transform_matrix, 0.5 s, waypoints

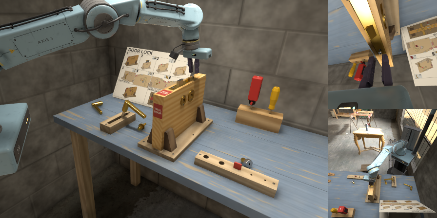R 800 78 260, 18 3 -98, -51 86 -7, 16. Base. Camera 353 -684 486, 36 83 -42, 92 -38 5
matrix: -0.840 -0.513 0.180 0.800 -0.517 0.856 0.025 0.078 -0.167 -0.072 -0.983 0.260; gripper: 0.016
base: 0.000 0.000 0.000

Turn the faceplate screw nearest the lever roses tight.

matrix: -0.841 -0.514 0.172 0.803 -0.519 0.855 0.019 0.076 -0.156 -0.073 -0.985 0.245
